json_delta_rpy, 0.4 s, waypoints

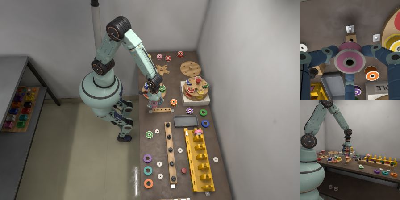R 308 -226 126, 0 0 -100, 61 79 -1, 46, tips 0 -31 146, 26 15 146, -27 15 146. Base. Camera 242 -947 1290, 3 54 -84, 100 -5 0

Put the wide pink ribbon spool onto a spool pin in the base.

{"arm": {"position": {"x": 22.1, "y": 142.3, "z": 23.5}, "rotation": {"roll": 0.4, "pitch": 0.0, "yaw": -4.6}, "grip": 0.22, "thumb": {"thumb_x": 0.0, "thumb_y": 11.6, "thumb_z": -4.1}, "index": {"index_x": -15.3, "index_y": -9.1, "index_z": -6.4}, "middle": {"middle_x": 16.3, "middle_y": -9.2, "middle_z": -6.5}}, "base": {"forward": 0.0, "left": 0.1, "turn_left": 0.0}}
